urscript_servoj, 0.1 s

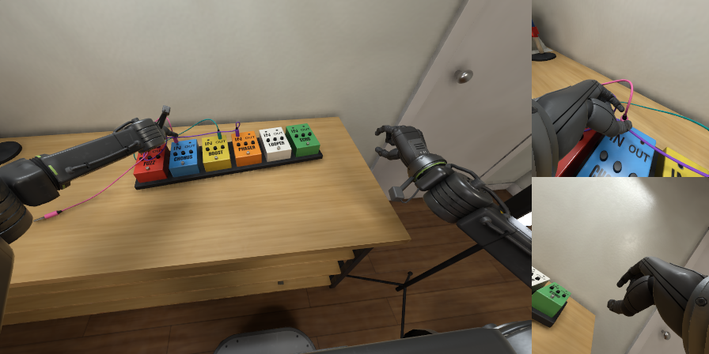R joints -24 63 18 133 -3 -27 66, 501 -332 225, 79 7 -61, 61 6 79, 15, tips 13 20 104, 13 59 105, 5 36 62, -8 34 55, -18 33 50. L joints 81 39 -96 74 31 -49 135, 736 242 120, 58 -40 -71, -56 -83 0, 9, tips 12 -24 104, 13 -55 105, 5 -36 62, -9 -34 55, -18 -32 50. Torso joints 691. Base. Head -6 49. Camera 131 -9 558, 65 -7 -76, -11 -99 0
servoj([-0.4236, 1.0929, 0.3069, 2.3179, -0.0513, -0.4747, 1.1554]) # right
rq_move(206) # right
set_thumb([0.013, 0.020, 0.104]) # right
set_index([0.013, 0.059, 0.105]) # right
set_middle([0.005, 0.036, 0.062]) # right
set_ring([-0.008, 0.034, 0.055]) # right
set_little([-0.018, 0.033, 0.050]) # right
servoj([1.4069, 0.6789, -1.6693, 1.2906, 0.5357, -0.8473, 2.3628]) # left
rq_move(226) # left
set_thumb([0.012, -0.024, 0.104]) # left
set_index([0.013, -0.055, 0.105]) # left
set_middle([0.005, -0.036, 0.062]) # left
set_ring([-0.009, -0.034, 0.055]) # left
set_little([-0.018, -0.032, 0.050]) # left
set_torso([0.691])
set_base([0.000, 0.000, 0.0000])
set_head([-0.1118, 0.8549])

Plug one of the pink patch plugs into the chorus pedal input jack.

rq_move(207) # right
set_ring([-0.008, 0.033, 0.056]) # right
servoj([1.4061, 0.6756, -1.6698, 1.2849, 0.5394, -0.8381, 2.3545]) # left
rq_move(244) # left
set_thumb([0.012, -0.028, 0.104]) # left
set_index([0.013, -0.051, 0.105]) # left
set_middle([0.005, -0.036, 0.063]) # left
set_little([-0.018, -0.033, 0.049]) # left
set_head([-0.1142, 0.8536])
